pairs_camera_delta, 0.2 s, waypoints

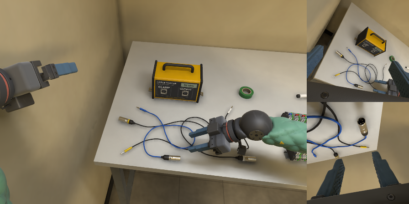R 133 135 790, -78 32 54, -14 74 -66, 47. L -221 -54 491, 24 -24 94, 92 -25 -29, 110. Camera 775, 1 -67 -74

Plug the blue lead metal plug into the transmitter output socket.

R: position x=+2 y=+22 z=+6 rotation rx=-0.2 ry=-4.0 rz=+0.3 grip=-3 | L: position x=+0 y=+0 z=+0 rotation rx=+0.0 ry=-0.1 rz=-0.1
